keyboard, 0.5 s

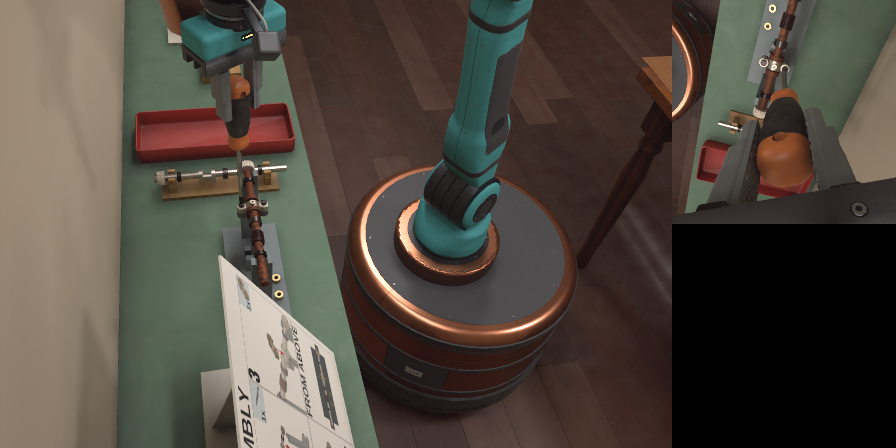R -80 505 627, 0 100 0, -74 0 -67, 31. Camera 1684, 6 75 66, 100 -8 0

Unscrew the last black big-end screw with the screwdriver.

> f1 w1 x31
